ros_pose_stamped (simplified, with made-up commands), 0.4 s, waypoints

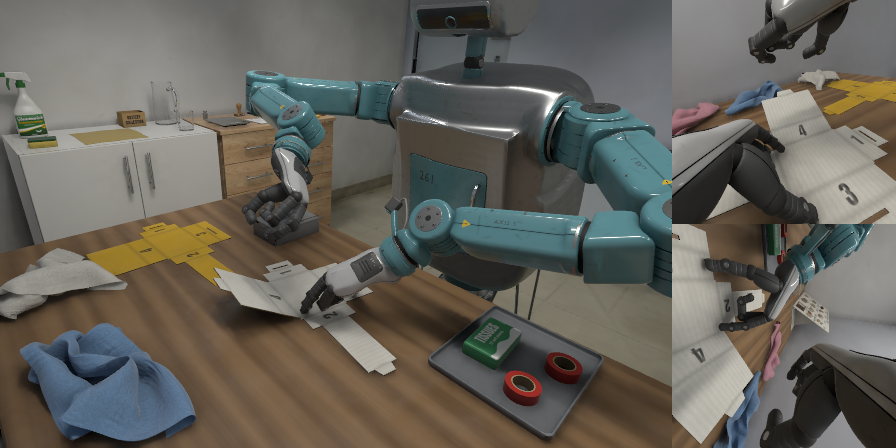R 601 -10 145, 80 -3 -60, 4 100 1, 30, tips 16 16 107, 16 79 108, 6 43 74. L 499 54 14, -3 -54 -84, -100 6 0, 56, tips 18 2 125, 17 -95 126, 6 -44 73. Base. Camera 851 504 408, -57 -72 -40, -79 61 3
right_pose: {position: {x: 0.6009, y: -0.0104, z: 0.1450}, orientation: {x: 0.023, y: 0.894, z: -0.004, w: 0.447}}
right_gripper: {position: 0.0304}
right_thumb: {thumb_x: 0.0163, thumb_y: 0.0156, thumb_z: 0.1074}
right_index: {index_x: 0.0161, index_y: 0.0788, index_z: 0.1080}
right_middle: {middle_x: 0.0062, middle_y: 0.0433, middle_z: 0.0742}
left_pose: {position: {x: 0.4992, y: 0.0538, z: 0.0143}, orientation: {x: 0.657, y: -0.700, z: 0.193, w: 0.203}}
left_gripper: {position: 0.0560}
left_thumb: {thumb_x: 0.0182, thumb_y: 0.0017, thumb_z: 0.1246}
left_index: {index_x: 0.0168, index_y: -0.0948, index_z: 0.1259}
left_middle: {middle_x: 0.0060, middle_y: -0.0438, middle_z: 0.0731}
base: {forward: 0.0000, left: 0.0000, turn_left: 0.000}

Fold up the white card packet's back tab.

right_pose: {position: {x: 0.6088, y: -0.0116, z: 0.1362}, orientation: {x: 0.093, y: 0.911, z: -0.013, w: 0.403}}
right_gripper: {position: 0.0244}
right_thumb: {thumb_x: 0.0163, thumb_y: 0.0196, thumb_z: 0.1064}
right_index: {index_x: 0.0161, index_y: 0.0738, index_z: 0.1080}
right_middle: {middle_x: 0.0062, middle_y: 0.0433, middle_z: 0.0743}
left_pose: {position: {x: 0.4979, y: 0.0538, z: 0.0067}, orientation: {x: 0.661, y: -0.698, z: 0.190, w: 0.199}}
left_gripper: {position: 0.0550}
left_thumb: {thumb_x: 0.0152, thumb_y: 0.0004, thumb_z: 0.1248}
left_index: {index_x: 0.0153, index_y: -0.0939, index_z: 0.1258}
left_middle: {middle_x: 0.0060, middle_y: -0.0437, middle_z: 0.0732}
base: {forward: -0.0002, left: -0.0003, turn_left: 0.000}
